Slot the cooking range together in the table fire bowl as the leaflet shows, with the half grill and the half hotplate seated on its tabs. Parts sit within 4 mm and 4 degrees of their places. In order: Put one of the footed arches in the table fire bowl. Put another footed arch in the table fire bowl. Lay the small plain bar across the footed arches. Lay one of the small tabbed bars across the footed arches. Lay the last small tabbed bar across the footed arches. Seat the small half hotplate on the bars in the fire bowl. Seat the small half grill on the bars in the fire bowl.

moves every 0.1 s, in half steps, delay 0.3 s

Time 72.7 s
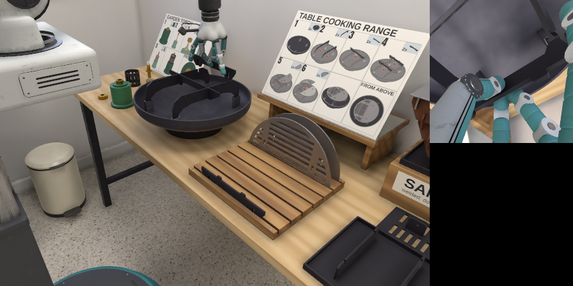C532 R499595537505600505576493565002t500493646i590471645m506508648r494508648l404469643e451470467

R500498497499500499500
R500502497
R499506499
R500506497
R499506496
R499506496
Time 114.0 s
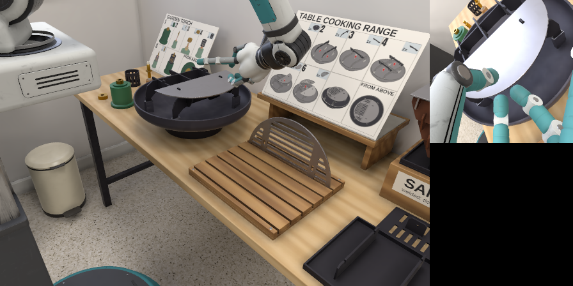C532 R517583482454549574520587454021t500481646i611464631m511515647r489515646l388464630e483474422

R527496479472524511500
R527496479471524513500
R528496480472524514500
R528498480474524513500
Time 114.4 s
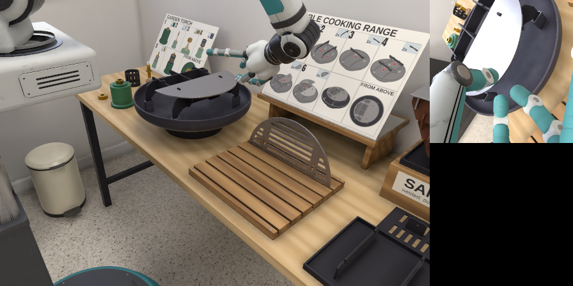C532 R523583478460558571500578437021t500481646i611464631m511515647r489515646l387463629e482471420

R529498479472524511500
R527496479471522513500
R527496479471522513500
R528496480474524513500
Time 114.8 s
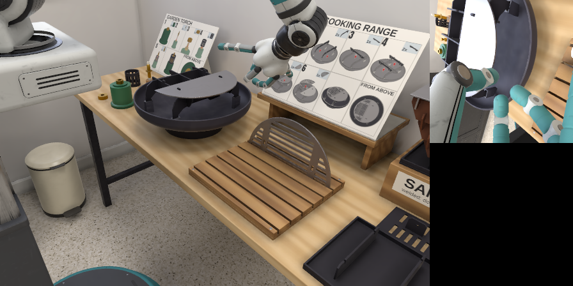C532 R530583473466568565480562424021t500481646i611464631m511515647r489515646l387463629e481469419

R528498480474524513500
R528498480472524511500
R529498479471524513500
R531502478472524514500
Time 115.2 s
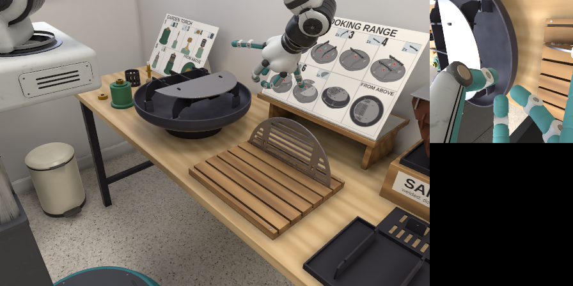C532 R536583469468576557463546419021t500481646i611464631m511515647r489515646l387463629e480468419

R535510476474522513500
R538522474474522513500
R543530470472524511500
R547540466472522511500
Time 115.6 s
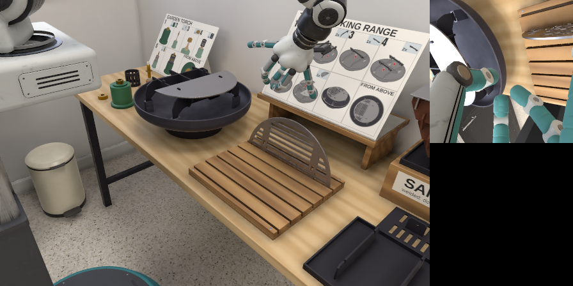C532 R544584463469584545443521421021t500481646i611464631m511515647r489515646l387463629e482470419

R547542466475520511500
R540542472481518509500
R528530480487512506500
R512514489
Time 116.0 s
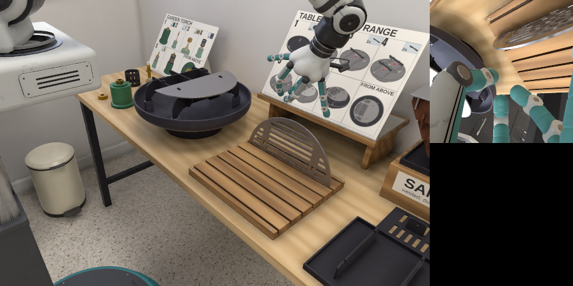C532 R552590457468588535431503428021t500481646i611464631m511515647r489515646l387463629e488480420

R502502496
R497498500499500499500
R497498500
hold
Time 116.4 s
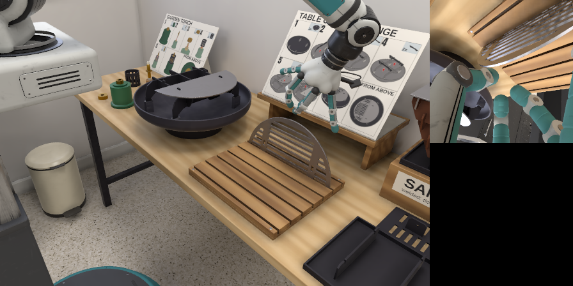C532 R559597453465589529424491435021t500481646i611464631m511515647r489515646l387463629e492491420

R497504500
R497522500
R496540501499500499500
R497548503
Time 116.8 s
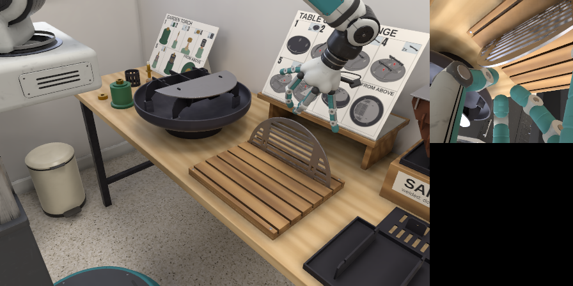C532 R559597453466590528424491435021t500481646i611464631m511515647r489515646l387463629e492491420

R497546503
R497542500
R497530500
R499514499
